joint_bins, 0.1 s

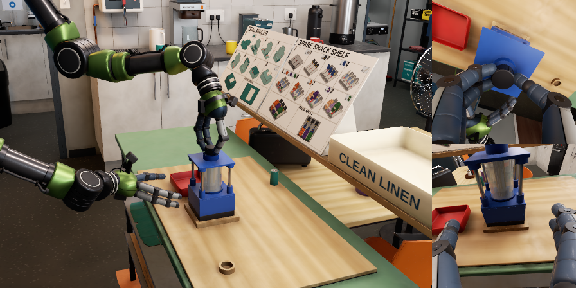R joints 4 -28 87 105 -46 -22, 426 -160 115, 96 0 -27, 0 -100 0, 126, tips 0 -75 146, 12 74 147, -12 74 147. L joints -35 27 73 26 -69 139, 550 -158 214, -2 0 -100, 28 -96 -1, 21, tips 0 20 144, 12 -19 145, -12 -19 146. Torso joints 845. Base. Camera 166 -1205 644, 33 87 -35, 94 -35 1

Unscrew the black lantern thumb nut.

128 128 128 128 128 128 255 128 128 128 128 128 128 128 128 128 125 127 129 111 131 153 13 128 128 128 128 128 128 128 128 128 128 128 128 128
